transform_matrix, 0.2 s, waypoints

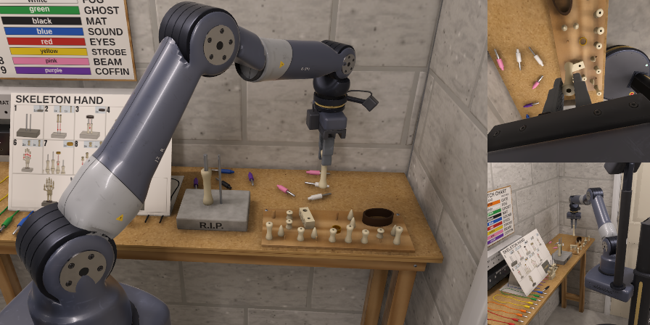R 558 -300 181, 0 0 -100, -91 -41 0, 18. Base. Camera -329 -404 674, 82 28 -50, 31 -95 -1
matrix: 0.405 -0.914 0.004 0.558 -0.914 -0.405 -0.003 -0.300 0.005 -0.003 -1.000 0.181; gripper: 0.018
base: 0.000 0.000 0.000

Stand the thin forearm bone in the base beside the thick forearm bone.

matrix: 0.316 -0.949 -0.002 0.549 -0.949 -0.316 0.004 -0.258 -0.004 0.000 -1.000 0.213; gripper: 0.001
